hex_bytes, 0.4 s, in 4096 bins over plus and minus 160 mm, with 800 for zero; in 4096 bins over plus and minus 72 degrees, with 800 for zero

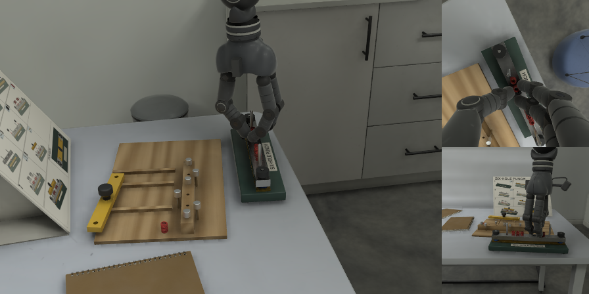R 42 487 956, 6 100 -3, 92 -7 -39, 1, tips 0 -13 177, 15 12 179, -15 9 177. Camera 553, -2 48 88, 100 3 0

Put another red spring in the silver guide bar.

8098027D4800800800FFD800800800800800800800800800
